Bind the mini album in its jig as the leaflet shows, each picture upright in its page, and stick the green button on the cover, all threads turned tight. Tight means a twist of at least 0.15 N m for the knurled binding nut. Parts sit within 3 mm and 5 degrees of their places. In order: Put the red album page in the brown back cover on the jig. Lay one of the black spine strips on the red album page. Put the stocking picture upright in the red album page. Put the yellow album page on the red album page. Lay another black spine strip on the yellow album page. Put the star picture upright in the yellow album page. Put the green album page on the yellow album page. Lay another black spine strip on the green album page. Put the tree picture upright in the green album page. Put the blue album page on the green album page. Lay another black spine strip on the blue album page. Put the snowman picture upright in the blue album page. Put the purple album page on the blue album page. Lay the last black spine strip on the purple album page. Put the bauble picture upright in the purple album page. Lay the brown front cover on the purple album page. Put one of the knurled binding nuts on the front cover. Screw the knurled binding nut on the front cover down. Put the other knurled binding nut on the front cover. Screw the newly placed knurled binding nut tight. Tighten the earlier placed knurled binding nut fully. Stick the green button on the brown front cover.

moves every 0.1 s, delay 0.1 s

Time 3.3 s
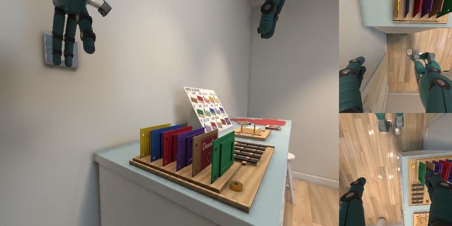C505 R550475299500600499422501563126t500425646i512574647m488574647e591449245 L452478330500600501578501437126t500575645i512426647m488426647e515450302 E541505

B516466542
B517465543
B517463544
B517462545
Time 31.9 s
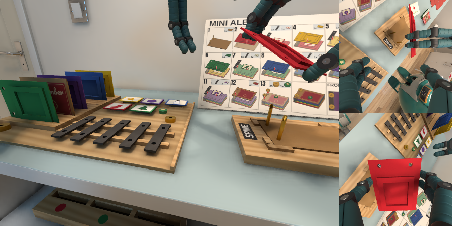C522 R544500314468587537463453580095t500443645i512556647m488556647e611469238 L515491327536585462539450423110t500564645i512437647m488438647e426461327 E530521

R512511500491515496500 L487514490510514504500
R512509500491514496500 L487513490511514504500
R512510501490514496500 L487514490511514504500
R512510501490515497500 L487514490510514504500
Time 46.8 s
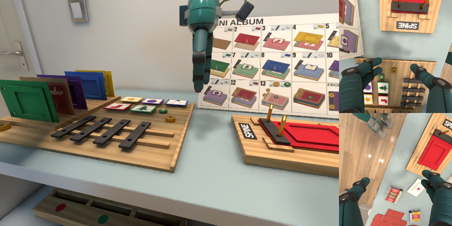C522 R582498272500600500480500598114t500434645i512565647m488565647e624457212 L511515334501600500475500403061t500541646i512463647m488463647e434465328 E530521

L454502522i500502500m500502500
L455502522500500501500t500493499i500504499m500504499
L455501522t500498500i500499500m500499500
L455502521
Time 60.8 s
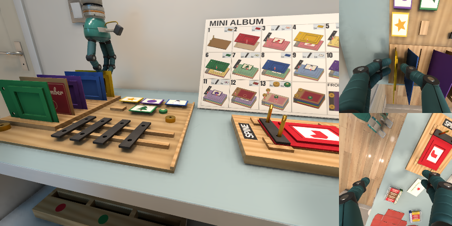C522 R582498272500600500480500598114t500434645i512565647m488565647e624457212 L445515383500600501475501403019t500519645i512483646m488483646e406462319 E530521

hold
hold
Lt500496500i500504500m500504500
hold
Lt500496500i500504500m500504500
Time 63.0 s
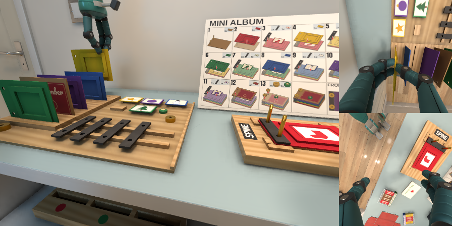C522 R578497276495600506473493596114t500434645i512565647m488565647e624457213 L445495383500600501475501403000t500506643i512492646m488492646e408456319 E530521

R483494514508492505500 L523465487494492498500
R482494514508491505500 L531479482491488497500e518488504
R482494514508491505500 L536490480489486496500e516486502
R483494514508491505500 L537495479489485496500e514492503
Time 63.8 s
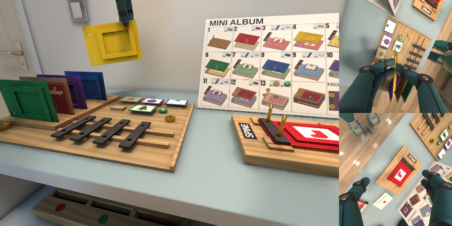C522 R561490289475594525451465580114t500434645i512565647m488565647e621460220 L475481366516596476513474404000t500506643i512492646m488492646e423449324 E530521

R483496514507491505500 L537502479489485495500
R483494515508492505500 L537501479489485495500
R483494515508492505500 L536501479489485496500t500486493m500516492
R483495514508491505500 L536501479489485496500
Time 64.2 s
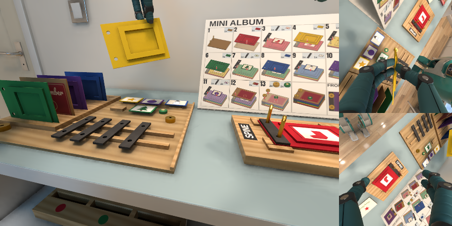C522 R553488296464588531445453569114t500434645i512565647m488565647e620464224 L492482356528590466532458415000t500507643i512492646m488492646e426452325 E530521

R483494514508491505500 L537501479489485495500
R483494514507491506500 L537501479489485495500
R482494514507491506500 L536501479489485495500
R483495514508491505500 L536500478489485495500
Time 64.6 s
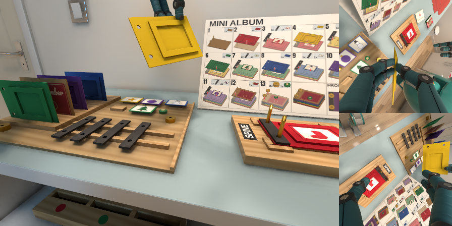C522 R545486302453581535440441555114t500434645i512565647m488565647e617468229 L508483347543581460546443432000t500507644i512493646m488492646e427455326 E530521

R483495514508492505500 L536500478489485495500
R484495514507492505500 L536501479489485495500
R487496511506493504500 L533501481490487495500
R491497507504496503500 L529500483491489496500
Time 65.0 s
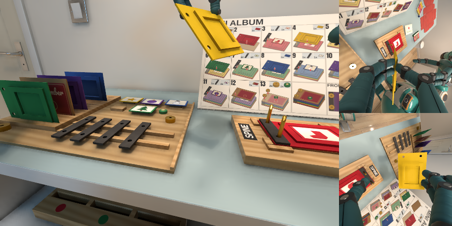C522 R538483308443573537439432541114t500434645i512565647m488565647e614472234 L524483337557572459555430453000t500507644i512493646m488492646e428459327 E530521

R495498504502498502500 L522500486493491497500e501501500
L514501491496494498500
L507500496498496499500
hold
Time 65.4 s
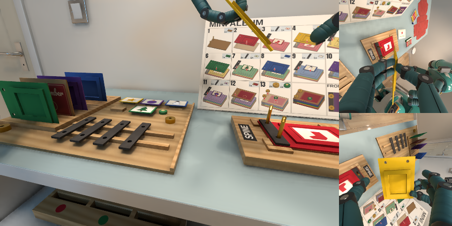C522 R537483309441572537439430538114t500434645i512565647m488565647e614473234 L531483333562567460557426464000t500507644i512493646m488492646e429459327 E530521

hold
hold
L500499500
hold
hold
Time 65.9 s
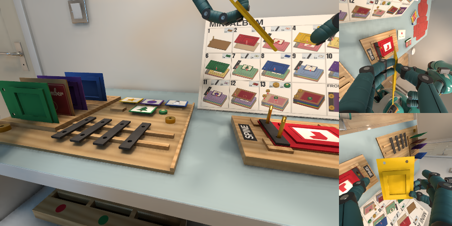C522 R537483309441572537439430539114t500434645i512565647m488565647e614473234 L532483333563567461557426465000t500507644i512493646m488492646e429460327 E530521

hold
R497503502501500500500
R494507505502499501500
R490512508502499502500
R488515511502499502500
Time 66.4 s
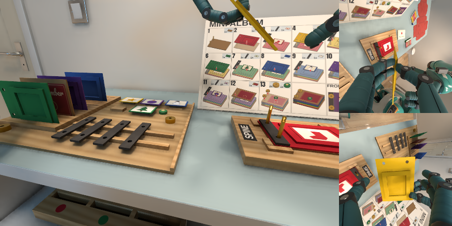C522 R535485311440570538440429537114t500434645i512565647m488565647e613476235 L532483333563567461557426465000t500507644i512493646m488492646e429460327 E530521

R489513509
R492509505 L500500500
R496504502
hold
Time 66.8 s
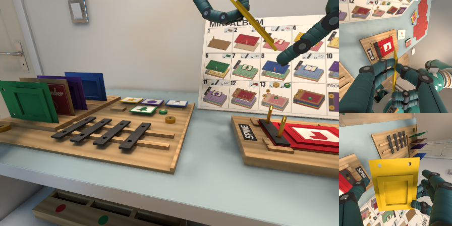C522 R531490314439569538441428535114t500434645i512565647m488565647e611478238 L532483333563567461557426465000t500507644i512493646m488492646e429459327 E530521

R500500500
Lt500486494i500516492
Rt500507500i500496500m500496500
Ri500488500m500489500
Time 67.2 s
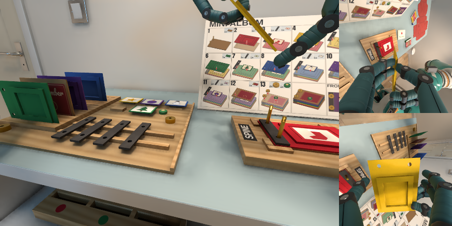C522 R531490314439569538441428535111t500436645i512564647m488564647e611478238 L532483333563567461557426465000t500507644i512493646m488493646e429460327 E530521

Rt500508500m500489500
Rt500501501i500501500m500501500
Rt500505501i500500501m500500501
Rt500508501i500497501m500497501
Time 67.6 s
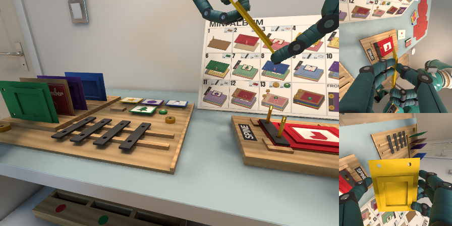C522 R531490314439569538441428535100t500440646i512558647m488558647e611478238 L532483333563567461557426465000t500507644i512493646m488493646e429460327 E530521

hold
Rt500507500i500495500m500495500
Ri500494500
Rt500507500m500495500
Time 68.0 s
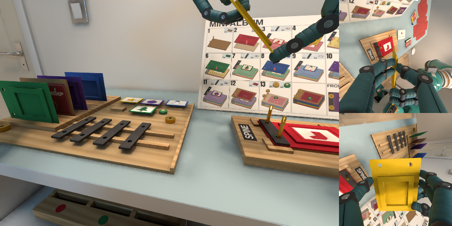C522 R531490314439569538441428535096t500443646i512557647m488556647e611478238 L532483333563567461557426465000t500507644i512493646m488493646e429460327 E530521

hold
Rt500508501 Lt500489495i500512494m500512494
Lt500496498i500504498m500504498
Lt500501500i500499500m500499500
Lt500502500i500498500m500498500
Lt500503500i500497500m500497500
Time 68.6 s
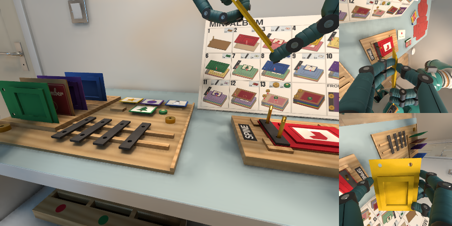C522 R531490314439569538441428535095t500443646i512556647m488556647e611478238 L532483333563567461557426465000t500509645i512491646m488491646e429460327 E530521

Lt500504500i500496500m500496500
Lt500514500i500488500m500488500
Lt500521500i500481500m500480500
Lt500526501i500475501m500475501
Lt500527501i500472501m500472501
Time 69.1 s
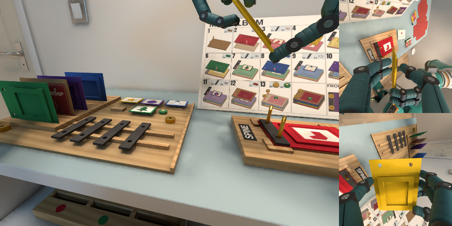C522 R531490314439569538441428535095t500444646i512556647m488556647e611478238 L532483333563567461557426465033t500526645i512477646m488476646e429460327 E530521

Lt500527500i500472500m500472500
Lt500523500i500473499m500473499
Lt500518500m500482499
hold
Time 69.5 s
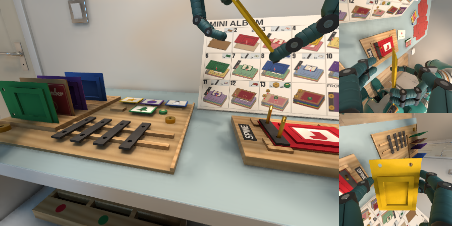C522 R531490314439569538441428535095t500444646i512556647m488556647e611478238 L532483333563567461557426465098t500557646i512443647m488443647e429460327 E530521

hold
Lt500501500
hold
hold
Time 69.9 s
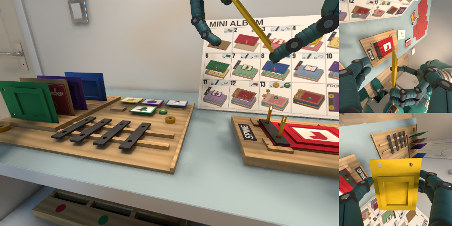C522 R531490314439569538441428535095t500444646i512556647m488556647e611478238 L532483333563567461557426465110t500564646i512437646m488437647e429460327 E530521

hold
R501501500499502500500 L497497502
R503502500498503500500 L493494504500501500500
R505504500497506499500 L486493504502504500500
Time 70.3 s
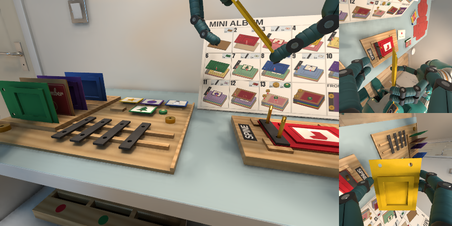C522 R531490314440570539441428538095t500444646i512556647m488556647e611478237 L530482334563567460557426464110t500564646i512437646m488437647e428459327 E530521

R507506500495509498500 L481495503505507502500
R509507500493511497500e503488499 L480502499508510503500
R511509499491513496500 L481508495509512503500
R512510499490515496500 L482513493510514504500
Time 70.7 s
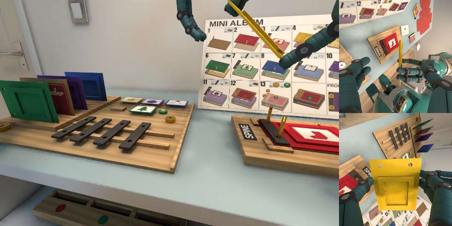C522 R536494314449576540446436554095t500444646i512556647m488556647e612474237 L522483333555573459553432449110t500564646i512437646m488437647e425458326 E530521

R512509500491515496500 L482513492510514505500
R512510500491514496500 L482514491510514505500
R512510500491514496500 L483514492510514504500
R512510499490515496500 L483514492510514504500
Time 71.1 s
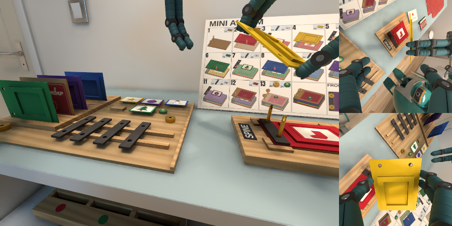C522 R541498314461584539455446571095t500444646i512556647m488556647e612471237 L514488330542581460545443431110t500564646i512437646m488437647e424457325 E530521

R512509500490515496500 L483515492510514504500
R512510500491515497500 L482514491510515504500
R512510500491514497500 L483514491510514504500
R512510500491514496500 L483514491510514504500e493495497
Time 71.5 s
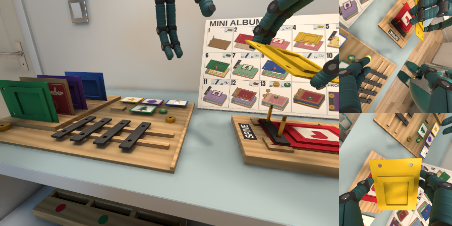C522 R547503313475591533473461588095t500444646i512556647m488556647e610468240 L506495326528590466529459414110t500564646i512437646m488437647e420457324 E530521

R512510501490515496500 L483514491510514505500
R511510500490515496500 L483514491510514504500
R512510500491514496500 L482514492510514504500
R512510500491514496500 L482514491510514504500
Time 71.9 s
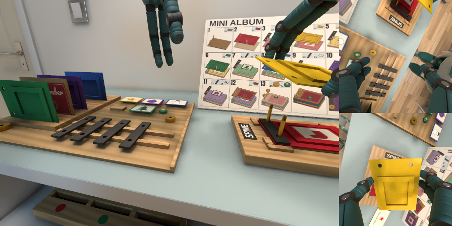C522 R553508313487597523492476597095t500444646i512556647m488556647e607466243 L497501322516596476511474404110t500564646i512437646m488437647e416456323 E530521

R512510501491514496500 L483514491510514504500
R512510501491514496500 L483514491510514504500
R512510500491514496500 L482515491510514504500
R510509500492513497500 L482518491510514504500
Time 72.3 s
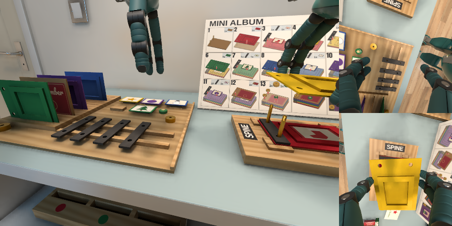C522 R557512313496599512509488599095t500444646i512556647m488556647e605466246 L490507319507599486494487401110t500564646i512437646m488437647e413456322 E530521

R508507501494510497500 L484522491510513504500
R505505500496506498500 L487526493508511504500
R503502500497504499500 L491528496505507503500
R502501500 L496522498502504501500
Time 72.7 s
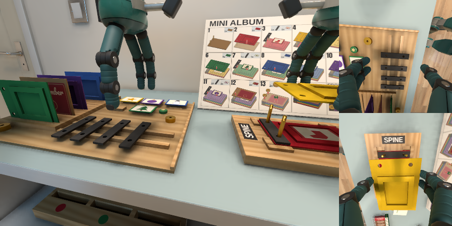C522 R561514313501600504523496597095t500444646i512556647m488556647e602466249 L483519316500600499475499403110t500564646i512437646m488437647e409458320 E530521

L499514499
L500506500
hold
L500500500
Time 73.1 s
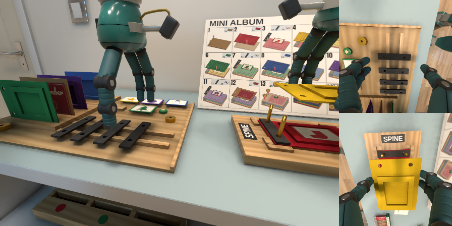C522 R561514313501600503523496597095t500444646i512556647m488556647e602466249 L483522316500600500474500404110t500564646i512437646m488437647e409460320 E530521

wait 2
R497504501499500500500
R494509502497500499500
R491515503496499499500
R491518504495499499500e488504510
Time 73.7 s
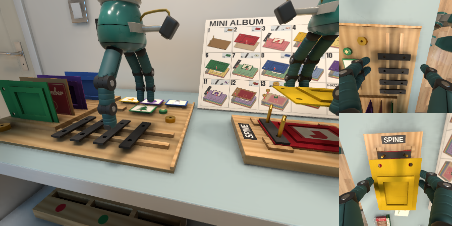C522 R559517314501600501523499597095t500444646i512556647m488556647e599467251 L483522316500600500474500404110t500564646i512437646m488437647e409460320 E530521

R494517503
R498512501
R500509500
R500506500
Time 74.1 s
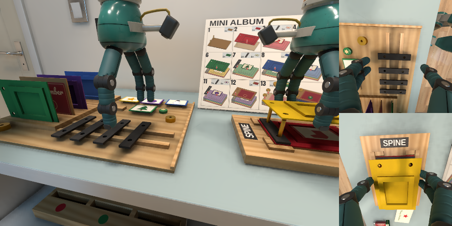C522 R557524314502600497522503597095t500444646i512556647m488557647e597469253 L483522316500600500474500404110t500564646i512437646m488437647e409460320 E530521

R500504500
R500504500
Rt500508500i500495500m500492500
hold
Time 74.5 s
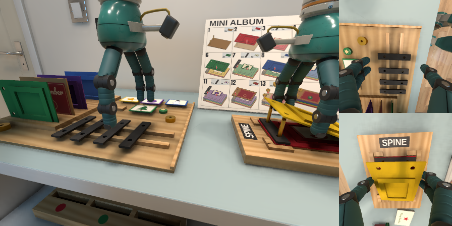C522 R557525314502600497522503597094t500444646i512554647m488557647e597470253 L483522316500600500474500404110t500564646i512437646m488437647e409460320 E530521

hold
hold
R500497500
R500493500500500499500
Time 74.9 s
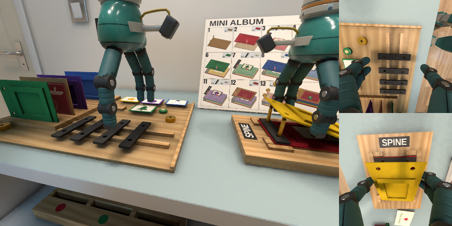C522 R557525314502600497522503597093t500444646i512553647m488556646e597470253 L483522316500600500474500404110t500564646i512437646m488437647e409460320 E530521

R501492500499500496500
R502493499497500493500
R502494499496500492500
R503495500497500491500
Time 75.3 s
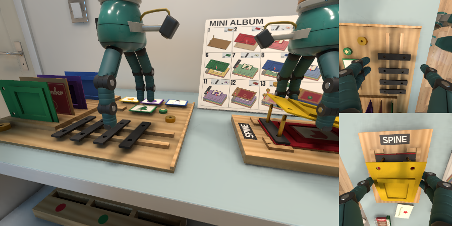C522 R558522314509599494522504597093t500444646i512553647m488556646e595468254 L483522316500600500474500404110t500564646i512437646m488437647e409460320 E530521

R503495500497500490500
R503496499496500490500e487487507
R503496499496500491500e487484507
R502496499497499492500e488486506
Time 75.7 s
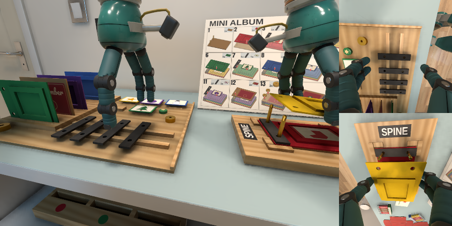C522 R560520314525596488523506597093t500444646i512553647m488556646e588462259 L483522316500600500474500404110t500564646i512437646m488437647e409460320 E530521

R502497499498499494500e491490505
R501497500499500496500
hold
R500500500
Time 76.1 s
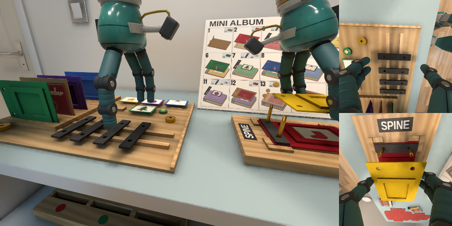C522 R561519313531594486523506597093t500444646i512553647m488556646e586459260 L483522316500600499474499404110t500564646i512437646m488437647e409460320 E530521

hold
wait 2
R497501501
R493504501499500501500
R491507502
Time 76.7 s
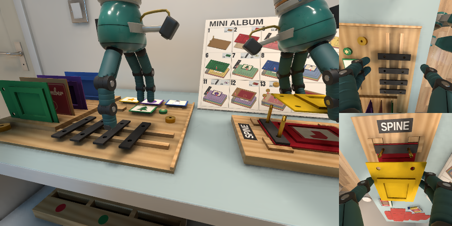C522 R559520314530594486523507597093t500444646i512553647m488556646e585460260 L483522316500600500474500404110t500564646i512437646m488437647e409460320 E530521

R492510502500500501500
R495509501
R498507500
R500505500
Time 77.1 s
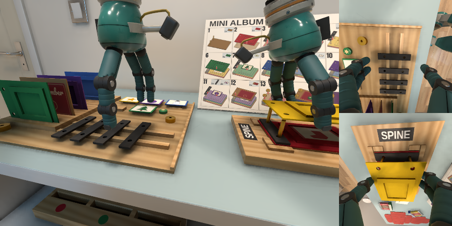C522 R557524314530594486523507597093t500444646i512553647m488556646e583462261 L483522316500600500474500404110t500564646i512437646m488437647e409460320 E530521

R500504500
hold
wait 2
R500500500
R500501500500501500500e498497501
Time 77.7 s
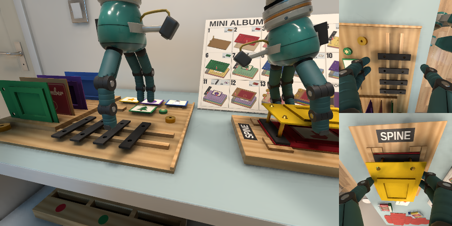C522 R557525314530594486523507597093t500444646i512553647m488556646e583463261 L483522316500600500474500404110t500564646i512437646m488437647e409460320 E530521

R500502500
R499502500
R499504500
R500503501
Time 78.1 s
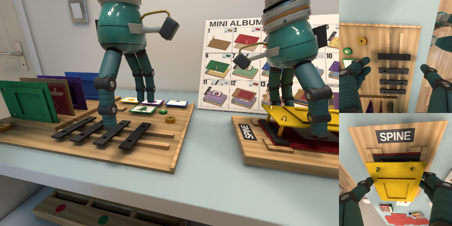C522 R557526314529594486524507597093t500444646i512553647m488556646e583463261 L483523316500600500474499404110t500564646i512437646m488437647e409460320 E530521

hold
hold
hold
R500502499500500501500 L501503500
R500503499500500502500 L501508501
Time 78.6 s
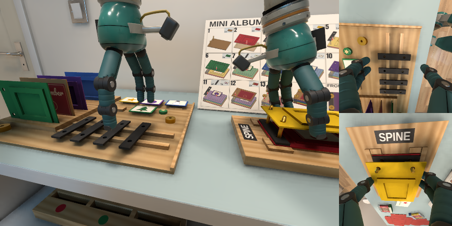C522 R557527314529595486524507597093t500444646i512553647m488556646e583463261 L483523316500600500474500404110t500564646i512437646m488437647e409460320 E530521

R501504500501500503500 L501515501
R501504500501500504500 L502520501
R501505500501500504500 L502522501
R500505500501500504500 L501521501
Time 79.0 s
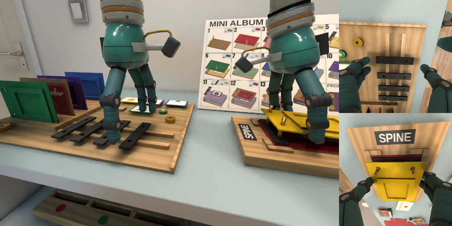C522 R557529314524596487524507597093t500444646i512553647m488556646e586465260 L484531316500600499474499404110t500564646i512437646m488437647e410464321 E530521

R500505500501500504500 L500516501501499500500
R500504500 L500511500
R500502500500500501500
hold
